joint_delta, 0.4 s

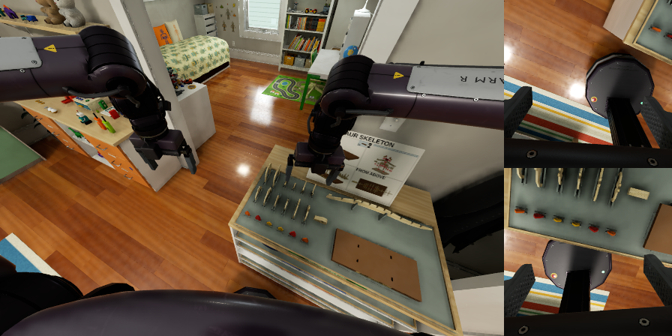R joints 120 31 -111 107 -79 23 163, 456 -117 1184, 0 0 -100, 0 -100 0, 110. L joints 147 53 -136 118 -79 29 144, 421 277 1219, 0 0 -100, 0 -100 0, 110. Torso joints 878. Base. Head 7 49. Camera 135 10 1586, 65 8 -76, 13 -99 0

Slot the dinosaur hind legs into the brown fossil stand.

R502507501508500499501500 L503500503506499501506500 B551587576
